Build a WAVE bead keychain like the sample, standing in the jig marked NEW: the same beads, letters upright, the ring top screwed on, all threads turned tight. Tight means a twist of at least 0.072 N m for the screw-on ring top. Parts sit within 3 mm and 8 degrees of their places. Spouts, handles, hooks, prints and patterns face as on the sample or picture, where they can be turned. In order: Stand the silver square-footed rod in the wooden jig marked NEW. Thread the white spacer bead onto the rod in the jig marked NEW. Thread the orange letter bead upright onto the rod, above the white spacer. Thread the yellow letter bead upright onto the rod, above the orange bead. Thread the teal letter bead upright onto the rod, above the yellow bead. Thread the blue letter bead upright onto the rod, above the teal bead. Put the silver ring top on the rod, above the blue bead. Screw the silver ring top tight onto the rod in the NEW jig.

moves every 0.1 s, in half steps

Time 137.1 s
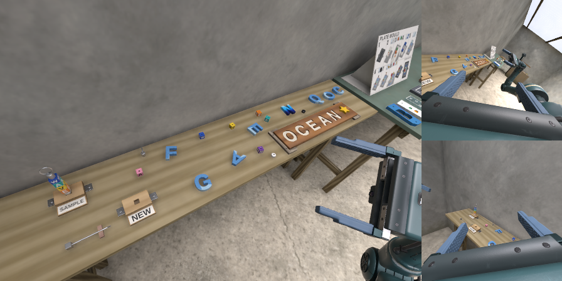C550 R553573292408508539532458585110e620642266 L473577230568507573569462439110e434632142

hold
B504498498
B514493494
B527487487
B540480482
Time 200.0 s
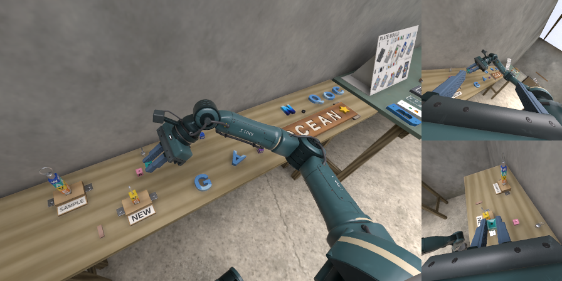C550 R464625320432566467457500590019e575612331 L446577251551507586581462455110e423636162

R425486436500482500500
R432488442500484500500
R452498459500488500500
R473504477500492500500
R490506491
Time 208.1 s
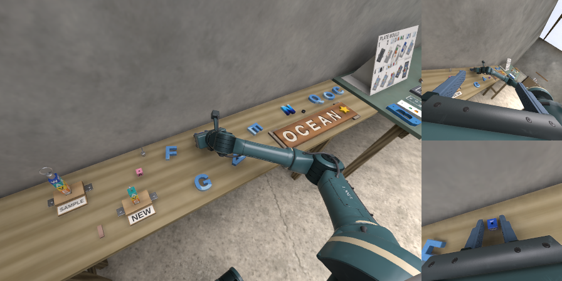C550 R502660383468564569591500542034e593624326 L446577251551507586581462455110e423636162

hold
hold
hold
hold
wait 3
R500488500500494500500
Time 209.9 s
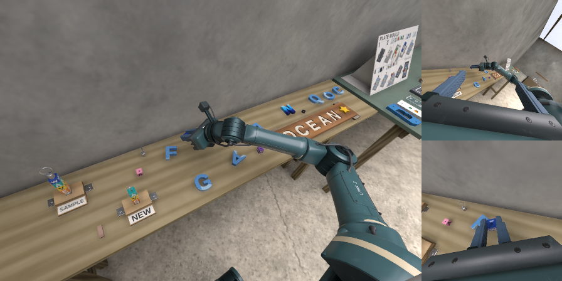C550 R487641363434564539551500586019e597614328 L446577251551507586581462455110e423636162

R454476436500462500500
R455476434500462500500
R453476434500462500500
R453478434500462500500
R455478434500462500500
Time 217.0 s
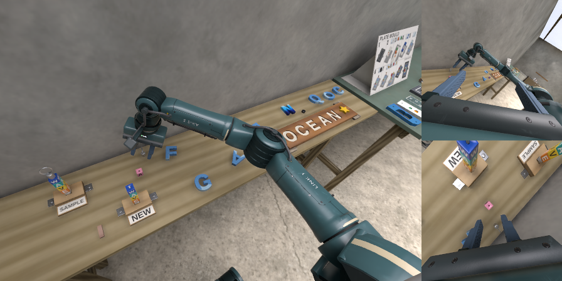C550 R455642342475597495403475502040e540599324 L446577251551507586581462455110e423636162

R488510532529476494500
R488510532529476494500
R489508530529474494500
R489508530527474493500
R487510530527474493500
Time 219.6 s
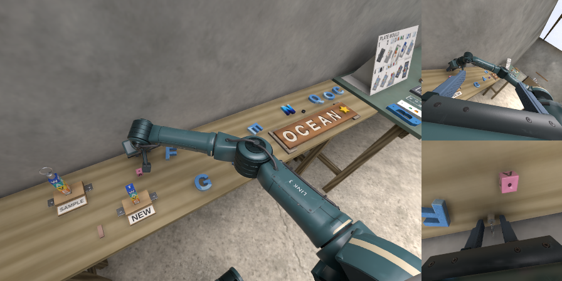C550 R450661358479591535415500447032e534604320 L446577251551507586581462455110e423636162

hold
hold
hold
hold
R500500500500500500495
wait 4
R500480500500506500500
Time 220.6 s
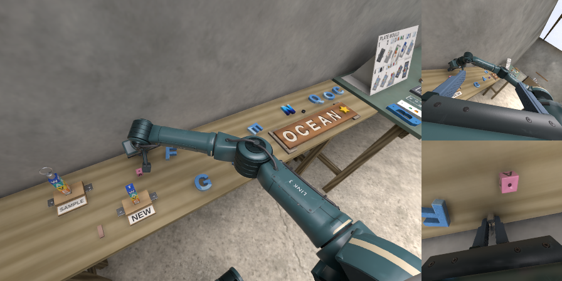C550 R450661358479591535415500447014e534604320 L446577251551507586581462455110e423636162

R501460496500512500500
R504434478500518500500
R507422454500526500500
R510422432500530500500
R511432414498530499500
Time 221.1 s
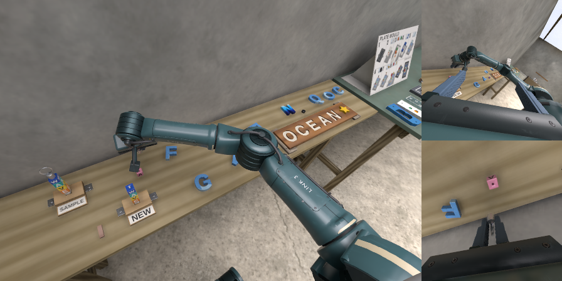C550 R451645350485591538407500464014e534595321 L446577251551507586581462455110e423636162

R513442406498530499500
R514446404498530499500
R513450402498528499500
R512452403498528499500
R510456409501526498500
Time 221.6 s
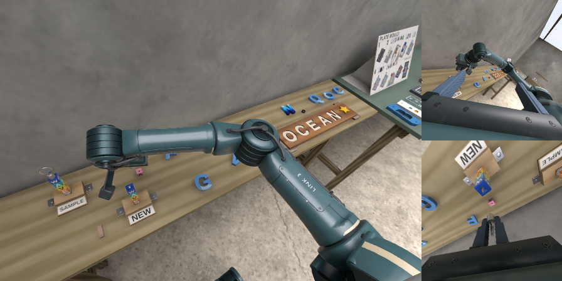C550 R454630325495591540401499489014e531587318 L446577251551507586581462455110e423636162

R511462420501524498500e476460474
R506478443500518500500e483460478
R505494468498512499500e491476487
R502504488498506499500e495494494
hold
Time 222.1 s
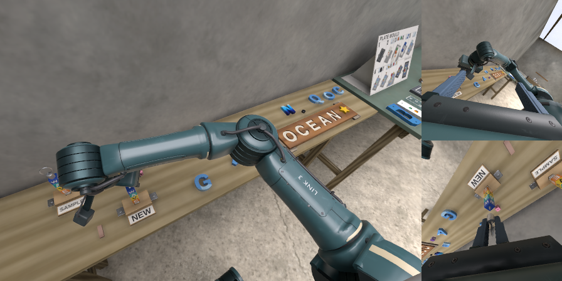C550 R456626313502591541400500503014e527580313 L446577251551507586581462455110e423636162

hold
hold
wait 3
R501508498500498500500
R501516498
R499520498500498500500
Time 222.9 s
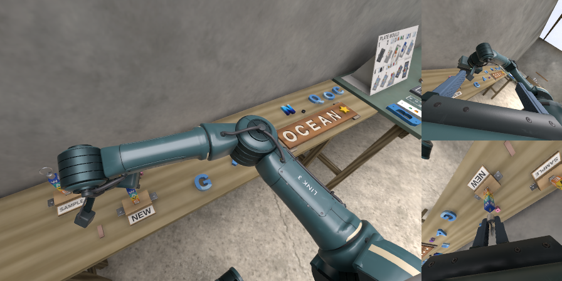C550 R456627312501591541400500502014e527581314 L446577251551507586581462455110e423636162

R498518499
R500514500
R500512500
R500512500
R500512500
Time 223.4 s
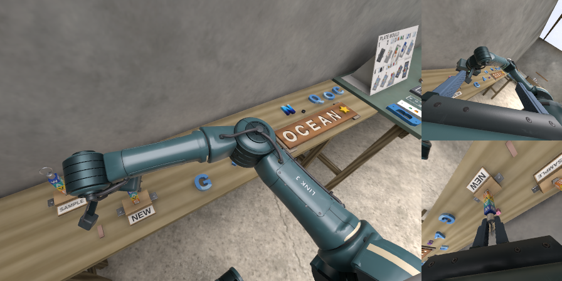C550 R456631312501591541400500502014e527583314 L446577251551507586581462455110e423636162

hold
R500506500
hold
hold
R500506500500500500526
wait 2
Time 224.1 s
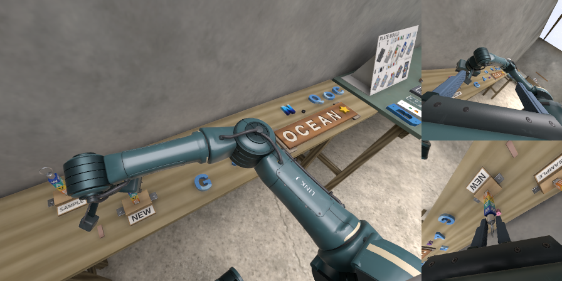C550 R456632312501591541400500502023e527583314 L446577251551507586581462455110e423636162

hold
hold
hold
R500500500496498499500
R500498500492498500500
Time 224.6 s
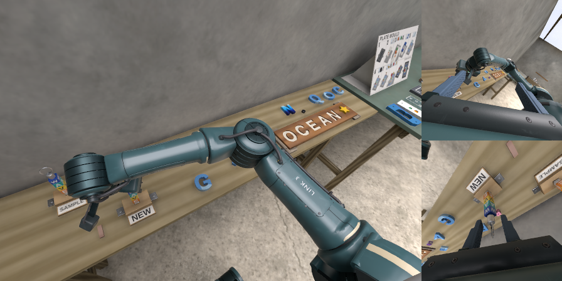C550 R456632312501592540400500501040e527583314 L446577251551507586581462455110e423636162

R499498498483496501500
R499496496475494501500
R500498494469494499500
R500498494467494499500
R500502494467494499500
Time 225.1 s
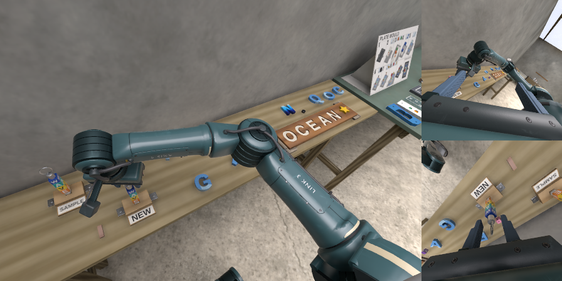C550 R456631311500598519400500497040e529586316 L446577251551507586581462455110e423636162

R501502496471494500500
R501502496477496499500
R499502496484496499500
R499502498492498500500
hold
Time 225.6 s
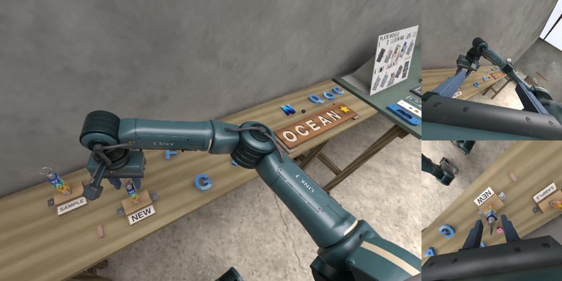C550 R456632310500600500400500493040e530589317 L446577251551507586581462455110e423636162

hold
R500500500500500500500
hold
hold
R502500501500500500495
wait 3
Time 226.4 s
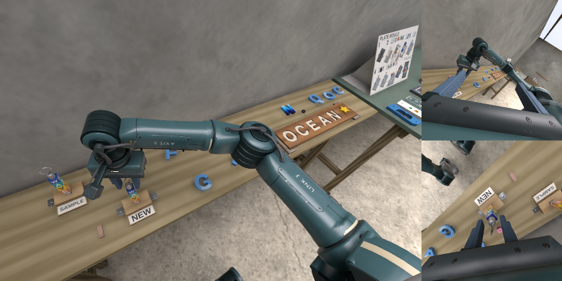C550 R456632310500600500400500493035e530589317 L446577251551507586581462455110e423636162

R500500500500500500474
hold
hold
hold
hold
hold
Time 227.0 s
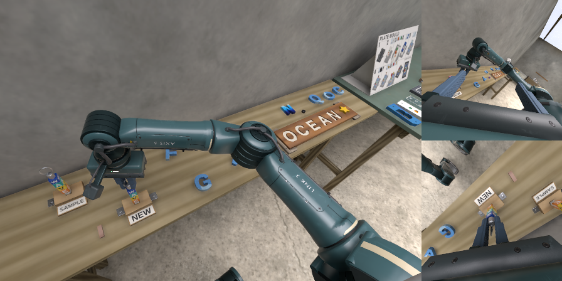C550 R456632310500600500400500493013e530589317 L446577251551507586581462455110e423636162

R500500500500524500500
R500500500500566500500
R500500500498598499500
R500500500498610499500
R500500500499610502500
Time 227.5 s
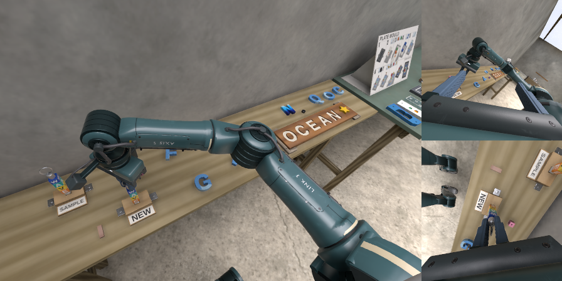C550 R456632310500600500414500551013e530589317 L446577251551507586581462455110e423636162

R500500500500610500500
R500500500500612500500
R500500500500612500500
R500500500499612502500
R500500500499612502500
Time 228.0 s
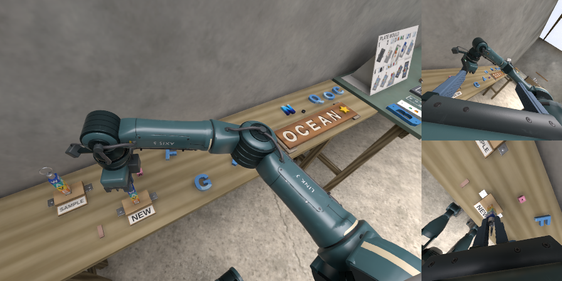C550 R456632310500600500485500599013e530588317 L446577251551507586581462455110e423636162

R500500500500612500500
R500500500500610500500
R500500500498610499500
R500500500498612501500
R500500500499612502500
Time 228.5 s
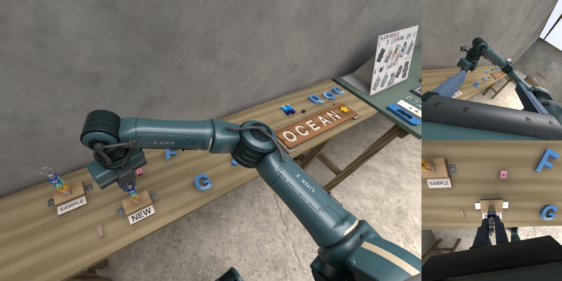C550 R456632310500600500581500559013e530588317 L446577251551507586581462455110e423636162

R500500500500612500500
R500500500498612499500
R500500500498612499500
R500500500500612500500
R500500500500612500500
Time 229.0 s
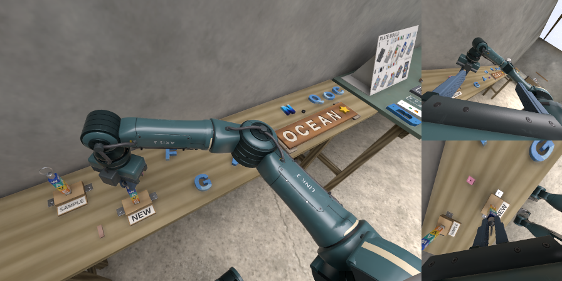C550 R456632310500600500596500473013e530588317 L446577251551507586581462455110e423636162

R500500500500610500500e500506500
R500500500499610502500
R500500500499588502500
R500500500500546500500
hold
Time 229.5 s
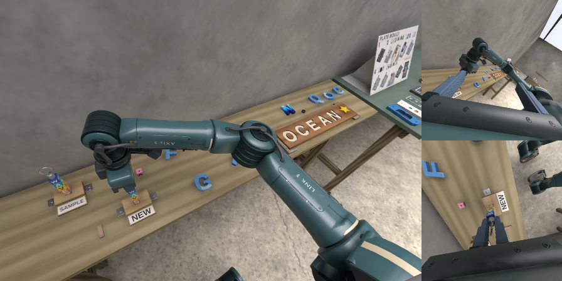C550 R456632310500600500540500408013e530588318 L446577251551507586581462455110e423636162

hold
R500500500500500500500
R500500500500500500521
hold
hold
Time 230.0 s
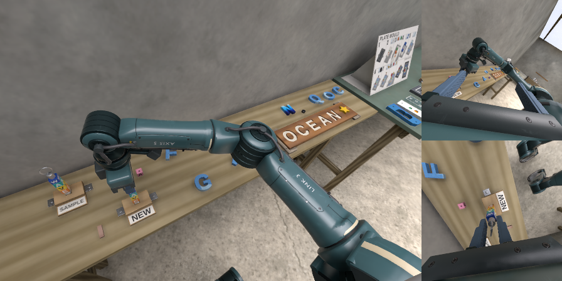C550 R456632310500600500539500408026e530588317 L446577251551507586581462455110e423636162

hold
hold
hold
R500500500500476500500
R500500500500432500500
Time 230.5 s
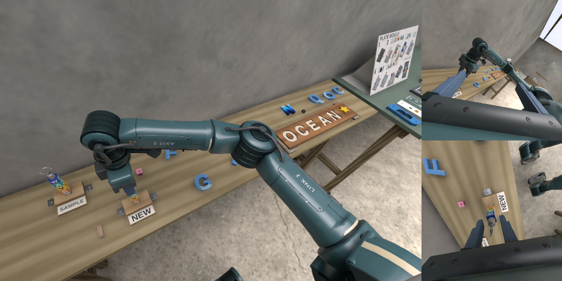C550 R456632310500600500550500413034e530588317 L446577251551507586581462455110e423636162

R500500500500400500500
R500500500500388500500
R500500500500386500500
R500500500502386501500
R500500500502386501500
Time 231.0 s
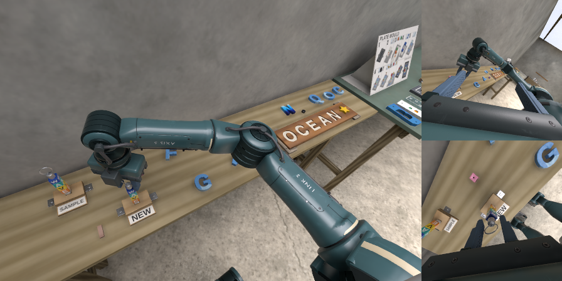C550 R456632310500600500600500495034e530588318 L446577251551507586581462455110e423636162

R500500500502384499500
R500500500501384498500
R500500500500386500500
R500500500500386500500
R500500500502386501500
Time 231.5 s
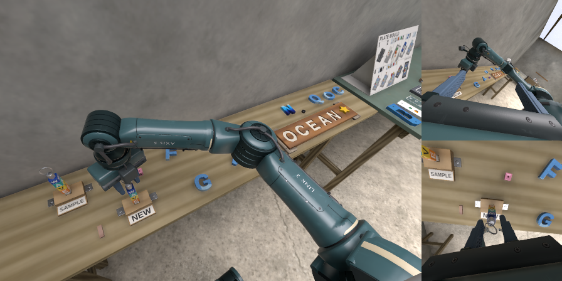C550 R456632310500600500556500583034e530588317 L446577251551507586581462455110e423636162

R498500499502386501500
R499500502500386500500
R499500502500386500500
R500500500500386500500
R500500500502386501500
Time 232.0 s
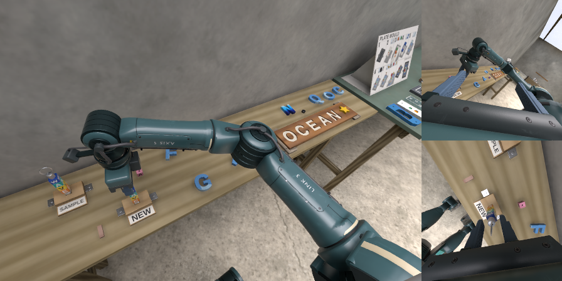C550 R456632310500600500459500591034e530588317 L446577251551507586581462455110e423636162

R500500500502384499500
R500500500502384499500
R500500500500386500500
R500500500500386500500
R500500500500386500500
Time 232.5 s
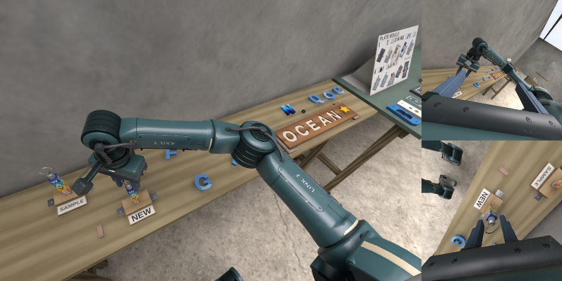C550 R456632310500600500403500522034e530588318 L446577251551507586581462455110e423636162

R501500498502386499500
R500500500501386498500
R500500500500410500500
R500500500500454500500
R500500500500486500500
